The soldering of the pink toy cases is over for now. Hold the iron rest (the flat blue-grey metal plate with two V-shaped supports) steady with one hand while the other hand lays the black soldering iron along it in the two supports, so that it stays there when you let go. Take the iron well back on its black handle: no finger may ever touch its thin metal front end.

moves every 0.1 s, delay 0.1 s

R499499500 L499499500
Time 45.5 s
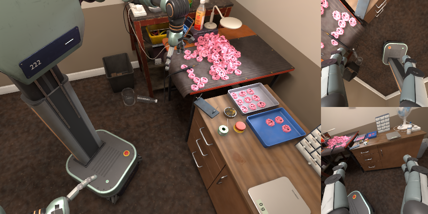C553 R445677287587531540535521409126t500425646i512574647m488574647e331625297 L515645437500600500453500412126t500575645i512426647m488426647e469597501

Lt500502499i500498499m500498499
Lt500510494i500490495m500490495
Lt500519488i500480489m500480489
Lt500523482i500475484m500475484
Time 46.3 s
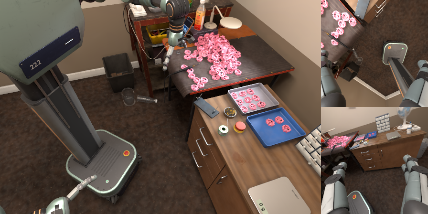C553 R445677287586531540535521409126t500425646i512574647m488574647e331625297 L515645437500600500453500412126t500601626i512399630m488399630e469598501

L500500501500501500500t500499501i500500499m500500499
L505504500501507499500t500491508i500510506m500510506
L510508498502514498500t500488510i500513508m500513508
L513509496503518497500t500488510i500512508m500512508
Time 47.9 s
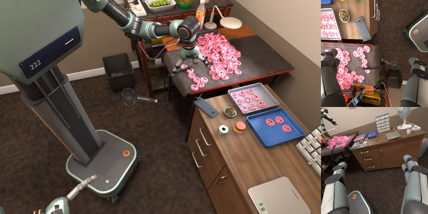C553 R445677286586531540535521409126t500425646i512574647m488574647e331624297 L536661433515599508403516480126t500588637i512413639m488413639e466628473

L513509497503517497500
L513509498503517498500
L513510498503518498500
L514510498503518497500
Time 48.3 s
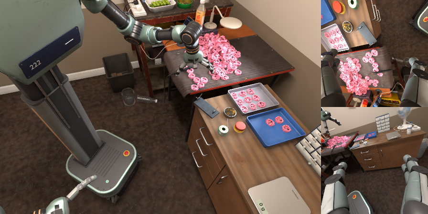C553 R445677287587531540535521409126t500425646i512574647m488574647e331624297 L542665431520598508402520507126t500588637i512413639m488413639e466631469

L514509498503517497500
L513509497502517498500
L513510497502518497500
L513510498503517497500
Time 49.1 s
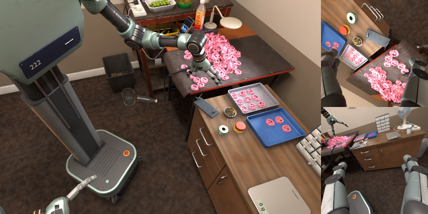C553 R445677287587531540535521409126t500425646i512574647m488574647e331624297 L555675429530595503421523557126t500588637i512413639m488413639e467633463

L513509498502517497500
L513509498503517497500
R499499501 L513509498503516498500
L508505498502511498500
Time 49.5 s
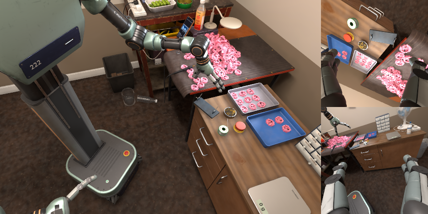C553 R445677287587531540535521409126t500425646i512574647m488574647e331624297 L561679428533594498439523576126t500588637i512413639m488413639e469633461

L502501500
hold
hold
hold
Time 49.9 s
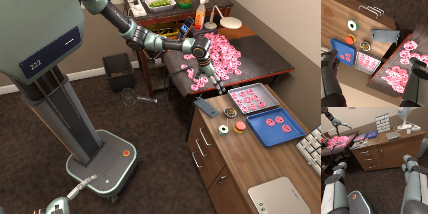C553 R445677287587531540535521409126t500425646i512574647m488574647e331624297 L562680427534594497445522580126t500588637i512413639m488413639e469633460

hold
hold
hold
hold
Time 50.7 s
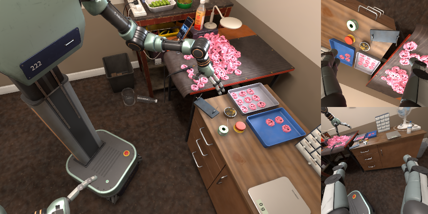C553 R445680287587531540535521409126t500425646i512574647m488574647e331626297 L562682428534594497445522580126t500588637i512413639m488413639e469634460

R500525501e503526503 L500525500e500522498
R499525500e503525503 L499525501e500521499
R499521500e501521501 L499521501e500520500
R499519501e500521500 L499519501e501520500
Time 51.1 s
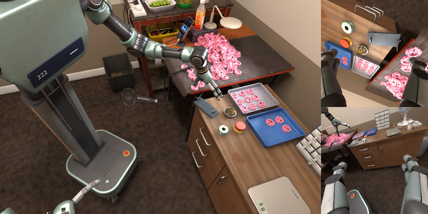C553 R445690287586531540535521409126t500425646i512574647m488574647e332636298 L562693427534594497445522580126t500588637i512413639m488413639e469643460

R499519501e500521500 L499519500e501520500
R499518500e500520499 L499518500e501520500
R499518500e500520499 L499518500e501520500
R499516501e499518498 L500516501e502519501
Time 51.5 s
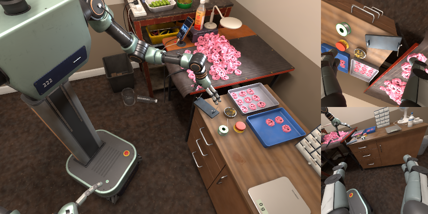C553 R445699287587531540535521409126t500425646i512574647m488574647e332644298 L562702427534594497445522580126t500588637i512413639m488413639e469652460

R499510501e497513497 L500510501e502516501
hold
hold
R499500500
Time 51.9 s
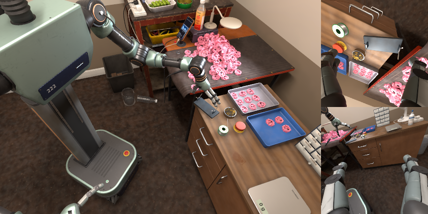C553 R445702287587531540535521409126t500425646i512574647m488574647e331650296 L562705428534594497445522580126t500588637i512413639m488413639e469658460

hold
hold
L499512500503498505500i500501501m500501501
L499525500506497509500t500496502i500504502m500504502
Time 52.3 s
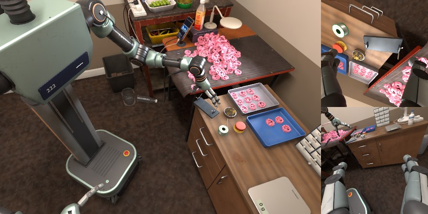C553 R445702287587531540535521409126t500425646i512574647m488574647e331650297 L562707428531595499443519580126t500588637i512413639m488413639e470658458

L501530501507497510500t500498502i500503502m500503502
L504531504506497508500t500497502i500504502m500504502
L508531508504498505500t500492504i500507504m500507504
L511528511t500498501i500501501m500501501
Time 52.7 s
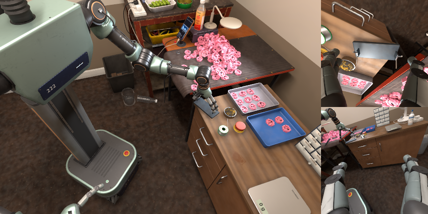C553 R445703286586531540535521409126t500425646i512574647m488574647e331650297 L563720429520598508439506579126t500585639i512417641m488417641e475657449

L511522511t500501499i500498499m500498499
L509516508500500500500t500504498
L508512506
L506510504
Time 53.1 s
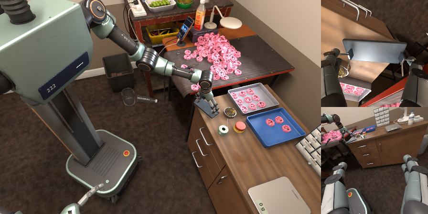C553 R445702287587531540535521409126t500425646i512574647m488574647e331650297 L568729433519598509438505579126t500584639i512416641m488416641e481653445

L503505503
hold
L499499501
hold
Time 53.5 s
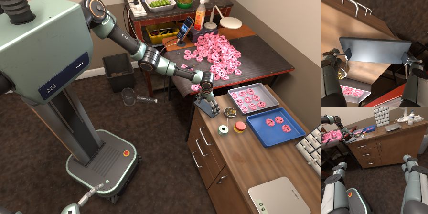C553 R445703287587531540535521409126t500425646i512574647m488574647e331650297 L569731434519598509438505579126t500585639i512416640m488416640e483651443

Lt500497503i500504503m500504503
L498498501t500489506i500512506m500512506
L497497502t500488506i500512506m500512506
Lt500488504i500512504m500512504
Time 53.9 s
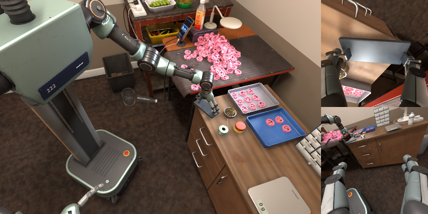C553 R445703287586531540535521409126t500425646i512574647m488574647e331650297 L569731434519598509438505579126t500578643i512423644m488424645e482652444

Lt500504498i500497499m500509502
Lt500496502i500504502m500510504
Lt500485505i500511504m500516505
Lt500473508i500519506m500520506
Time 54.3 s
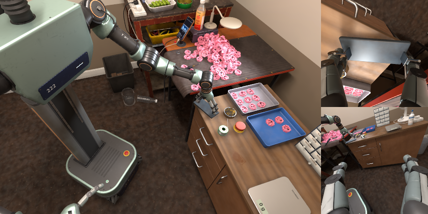C553 R445703287587531540535521409126t500425646i512574647m488574647e331650297 L569731434519598508438505579126t500579643i512425645m488428646e482652444

Li500516505
Lt500469508i500521506m500528503
hold
Lt500470508
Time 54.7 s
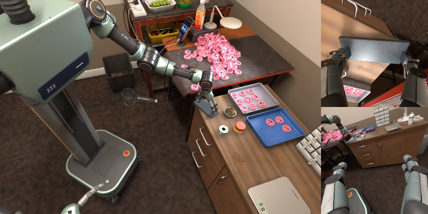C553 R445703287587531540535521409126t500425646i512574647m488574647e331650297 L569730434519598508438505579126t500577644i512427646m488428646e482652444

hold
hold
R511499507506501502500t500508500i500492500m500492500 L499495499
R523499514512502505500t500512500i500488500m500488500 L498489497
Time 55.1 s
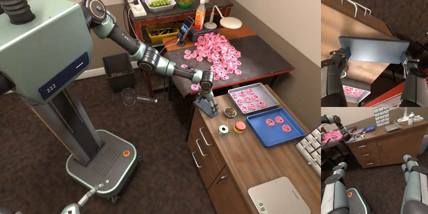C553 R446703287586531540534522409126t500425646i512574647m488574647e331650297 L569730434518598509438505579126t500577644i512427646m488428645e482652444

R531499518515502506500t500511500i500489500m500489500 L495484494
R533499519516502506500t500509499i500490499m500490499 L490481490
R533499520517502507500t500507500i500489500m500489500 L482477483i500519506
R533500520518502507500t500506500i500489500m500489500 L477475476500500500500
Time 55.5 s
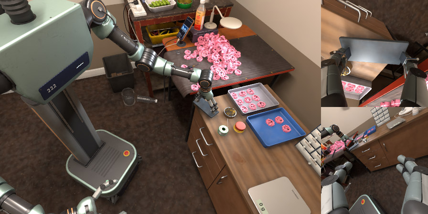C553 R460703295585529544528545416103t500439646i512559647m488559647e341659304 L565724430519598509438505579126t500577644i512427646m488428645e479654445

R532500519517502507500t500506500i500488500m500488500 L479479469501501501500
R533500518517502507500t500507500i500489500m500489500 L483483463501501502500
R534500519518503507500t500507500i500489500m500489500 L485484457501501503500
R532500519517503507500t500508500i500488500m500488500 L486486458501502503500
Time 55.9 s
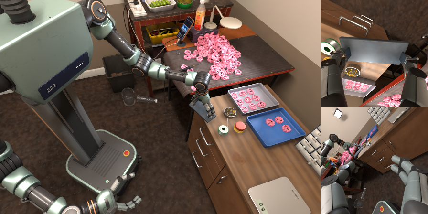C553 R474703303584526548520569430082t500447646i512546647m488546647e356668312 L557716416517598510439503579126t500577644i512426646m488428645e473659441

R533499520517502507500t500508500i500488500m500488500 L486486458501502503500
R533499519517502507500t500509500i500488500m500488500 L486486460501501502500i500519505m500529505
R533500520517502507500t500509500i500488500m500488500 L485486458501501502500
R532500519517503507500t500509500i500488500m500488500 L486486459501502503500
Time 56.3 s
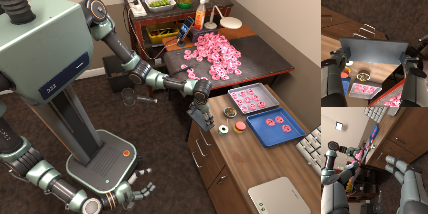C553 R489703312583522552509586450059t500456646i512532647m488532647e371671320 L552711398514598511441499581126t500577644i512427646m488428645e472659427

R532499519517503507500t500511500i500494500m500494500 L486486459501502503500
R533499519517502507500t500512500i500495500m500495500 L486486458501502503500
R533500519516502507500t500512500 L486486459501502503500i500517505
R533500519517502507500t500502499i500496499m500496499 L486486459501502502500
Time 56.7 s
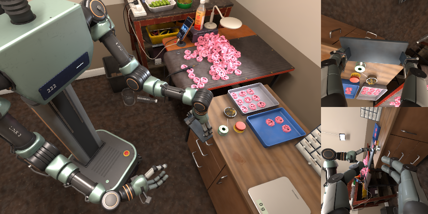C553 R504703321583517554498596474038t500469646i512524647m488524647e386671325 L546706380509599513443495582126t500577644i512427646m488428645e471656413

R532499519517503507500t500509498i500492498m500492498 L486486459501501502500
R532499520517503506500t500502499i500499499m500499499 L485486458501501503500
R530500519515502506500t500509498i500496499m500496499 L485485459501502503500
R526499515513502506500t500501501i500504501m500504501 L486487461501502502500
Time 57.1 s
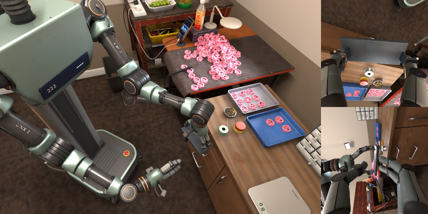C553 R520704330583511555486599502026t500476645i512519646m488519646e403666328 L540701359505599515446490584126t500577644i512427646m488428645e472646397

R515499509508501504500t500502500i500500501m500500501 L488488466500501502500
Rt500499501i500503501m500503501 L490490473500501502500m500530505
L493493485
Ri500502500m500502500
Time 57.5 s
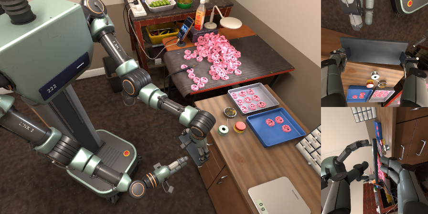C553 R524704333583510555482598509026t500477645i512520647m488520647e408664328 L536698348503599515448488584126t500576644i512427646m488428645e473640390

hold
hold
Li500516505m500531505
L499497501
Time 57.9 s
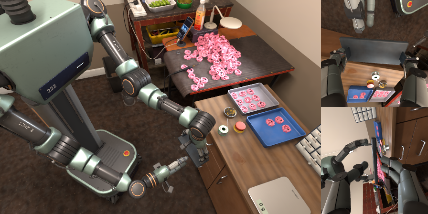C553 R524704333583510555482598509028t500477645i512522647m488522647e408664328 L536697347503599515448489584126t500576644i512427646m488428645e473639390

R498498501
R498497501
hold
hold
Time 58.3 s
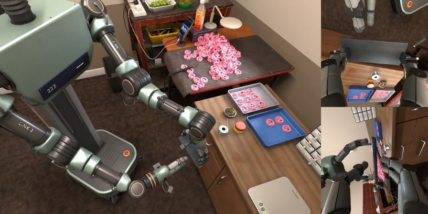C553 R524703333583510555482598509028t500477645i512522647m488522647e407665328 L536697347503599515448489584126t500576644i512426646m488428645e473639390

hold
R505499504501501499500t500501500i500499500m500499500
R512500508501501498500t500507498i500495498m500495498 Li500515504m500532505
R516501511501501498500t500501500i500499500m500499500
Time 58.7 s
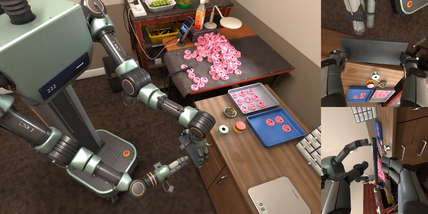C553 R525704334584509554483598510027t500477645i512522647m488522647e408664328 L536697347503599515448489584126t500576644i512426646m488428645e473639390

R516501512502501498500t500507498i500494499m500494499
R515501511502501498500t500499501i500500501m500500501
R513500509501501498500t500503499i500497499m500497499
R507499506t500498502i500501501m500501501
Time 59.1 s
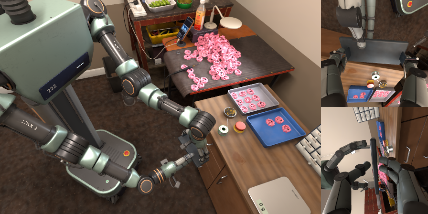C553 R533705338585505553487598513019t500482644i512518646m488518646e418659326 L536697347503599515448489584126t500576644i512426646m488428645e473639390

R502498503t500498501
hold
hold
hold
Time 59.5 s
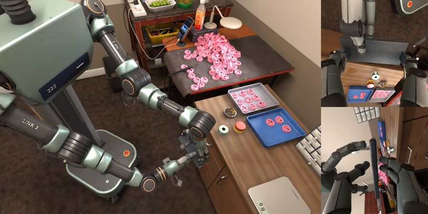C553 R534705339585504553487598513022t500480645i512519647m488519647e422656325 L536697347503599515448489584126t500576644i512426646m488428645e473639390

Li500514505m500533506
R497498501
hold
hold
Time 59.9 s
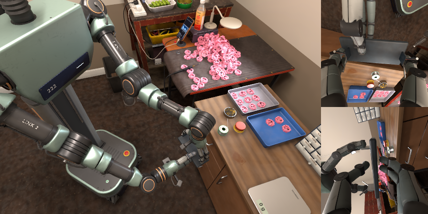C553 R534705339585504553487598513022t500480645i512519647m488519647e421656326 L536697347503599515448489584126t500576645i512426646m488427645e473639390

Lm500535505
hold
hold
Rt500505500i500495500m500495500
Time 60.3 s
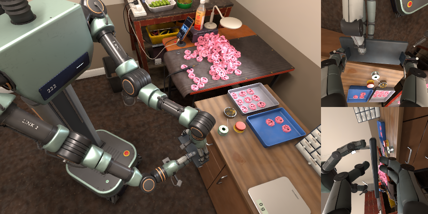C553 R534705339585504553487598513022t500480645i512519647m488519647e421656326 L536697347503599515448489584126t500576645i512426646m488427645e473639390

hold
Rt500505500i500495500m500495500
Rt500505500i500494500m500494500 Li500514504
Rt500505500i500495500m500494500
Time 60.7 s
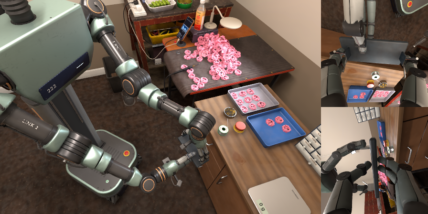C553 R534705339585504553487598513013t500485645i512514647m488514647e421656326 L536697347503599515448489584126t500576645i512426646m488427645e473639390

Rt500505500i500494500m500499500
Rt500504498i500496498m500496498
Rt500513494i500490495m500489495
Rt500520489i500483492m500482492
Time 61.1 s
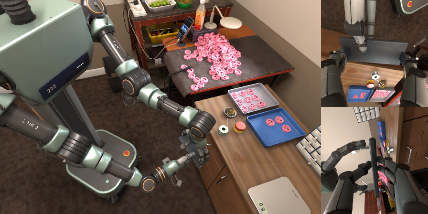C553 R534705339585504553487598513009t500487646i512512647m488513647e421656326 L536697347503599515447489584126t500576645i512426646m488428645e473639390

Rt500522488i500482491m500482491
Rt500522488m500481491
Ri500482492m500482492 Li500513504m500536505
hold
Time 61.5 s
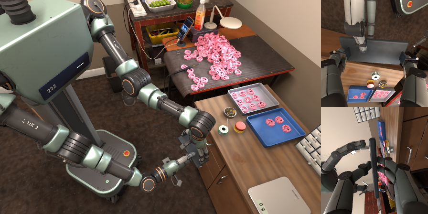C553 R534705339585504553487598513006t500488645i512511646m488511646e421656326 L536697347503599515448489584126t500576645i512426646m488428645e473639390

hold
L499499501t500486505i500506503m500518505
Lt500501500i500500501m500500501
R498497501501500499500 Lt500501500i500499500m500498500
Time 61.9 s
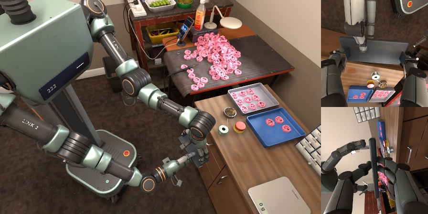C553 R534705339585504553487598513006t500488645i512511646m488512646e421656326 L536697347503599515448489584126t500577644i512424646m488427645e473639390

Lt500502499i500498499m500498500
Lt500502499i500497499m500497500
Lt500506496i500493496m500491496
Lt500514491i500489493m500487493
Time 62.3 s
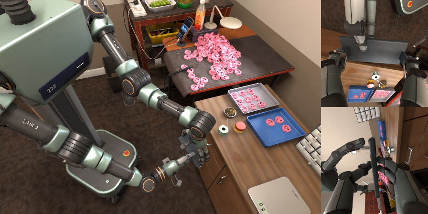C553 R534705339585504553488598513006t500488645i512511646m488512647e421656325 L536697347503599515448489584126t500580643i512422645m488423644e473639390

Lt500509494i500492494m500490494
Lt500504497m500495496
Lm500499499
Lt500498501
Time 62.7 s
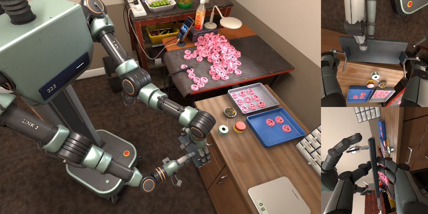C553 R534705339585504553488598513006t500488645i512511646m488512647e421656325 L536697347503599515448489584126t500590637i512414639m488413638e473639390

hold
hold
hold
L499492499
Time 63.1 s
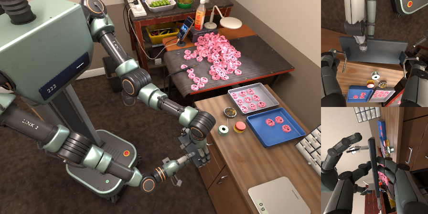C553 R534705339585504553488598513006t500488645i512511646m488512647e421656325 L536697347503599515448489584126t500588637i512413638m488413638e473639390

L500482498
L502473498500499500500
L503467498498498500500
L503469501495496500500
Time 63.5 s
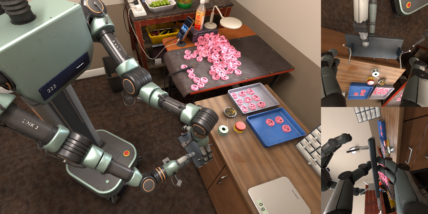C553 R534705339585503553488598513006t500488645i512511646m488512647e421656325 L537689346502599515447489584126t500588637i512413638m488413638e474637389

L501479507491492501500
L500486510488490501500
L500488511487489501500
L500491508490492501500
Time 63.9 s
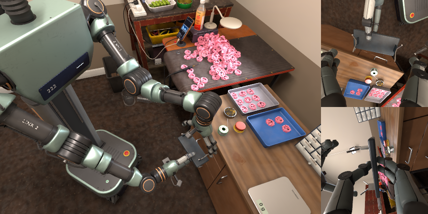C553 R534705339585503553488598513006t500488645i512511646m488512647e421656325 L538681348501600500437500578126t500588637i512413638m488413638e474640392

hold
hold
hold
L499499501500500500500
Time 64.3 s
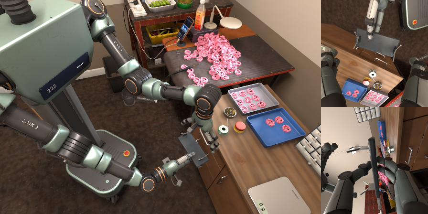C553 R534705339585504553488598513006t500488645i512511646m488512647e421656325 L538680350500600494433505574126t500588637i512413638m488413638e474643396

L498498501
hold
hold
hold
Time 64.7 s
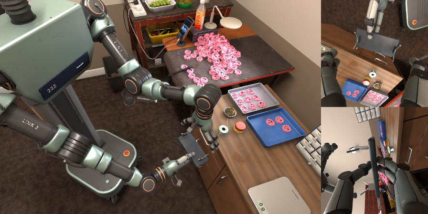C553 R534705339585504553488598513006t500488645i512511646m488512647e421656325 L538679350500600494433505574126t500588637i512413638m488413638e474643396

hold
Lt500498502i500502502m500502502
L499499501t500494504i500506504m500506504
Lt500490507i500510507m500510507
